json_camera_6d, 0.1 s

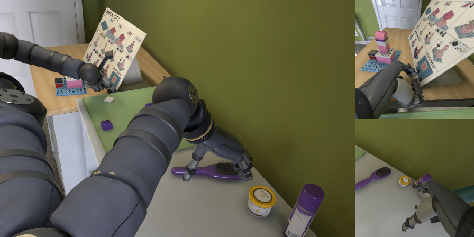R 75 112 637, -8 82 56, 96 -9 28, 96, tips 15 -12 123, 21 106 124, 4 106 125, -13 107 122, -28 104 102. L -287 -131 1311, 45 44 77, 65 43 -62, 57, tips 15 -10 124, 23 -82 125, 6 -83 125, -10 -40 66, -21 -39 60. Base. Camera 1492, 9 -83 -56
{"right": {"position": [0.075, 0.112, 0.637], "rotation": [-0.276, -0.560, 0.781, 0.957, -0.089, 0.275], "gripper": 0.096, "thumb": [0.015, -0.012, 0.123], "index": [0.021, 0.106, 0.124], "middle": [0.004, 0.106, 0.125], "ring": [-0.013, 0.107, 0.122], "little": [-0.028, 0.104, 0.102]}, "left": {"position": [-0.287, -0.131, 1.311], "rotation": [0.608, -0.788, 0.099, 0.654, 0.426, -0.625], "gripper": 0.057, "thumb": [0.015, -0.010, 0.124], "index": [0.023, -0.082, 0.125], "middle": [0.006, -0.083, 0.125], "ring": [-0.010, -0.040, 0.066], "little": [-0.021, -0.039, 0.060]}, "base": [0.000, 0.000, 0.000]}

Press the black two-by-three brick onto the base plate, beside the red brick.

{"right": {"position": [0.076, 0.113, 0.637], "rotation": [-0.276, -0.560, 0.781, 0.957, -0.088, 0.275], "gripper": 0.096, "thumb": [0.015, -0.012, 0.123], "index": [0.021, 0.106, 0.124], "middle": [0.004, 0.106, 0.125], "ring": [-0.013, 0.107, 0.122], "little": [-0.028, 0.104, 0.102]}, "left": {"position": [-0.288, -0.120, 1.317], "rotation": [0.609, -0.786, 0.107, 0.655, 0.423, -0.626], "gripper": 0.057, "thumb": [0.015, -0.011, 0.124], "index": [0.024, -0.083, 0.125], "middle": [0.006, -0.083, 0.125], "ring": [-0.010, -0.040, 0.066], "little": [-0.021, -0.039, 0.060]}, "base": [0.000, 0.000, 0.000]}
